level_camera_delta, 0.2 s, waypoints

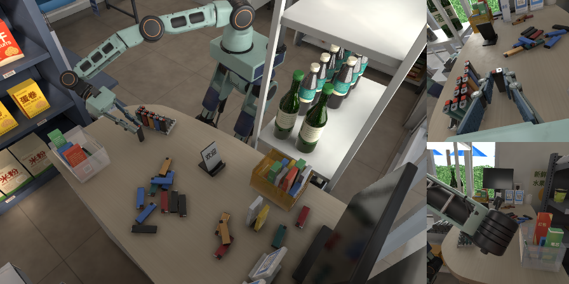R -296 790 723, 80 42 -42, -46 0 -89, 22. Base. Camera 866, 0 77 63, 100 0 0

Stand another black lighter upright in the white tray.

R499504500500500500518
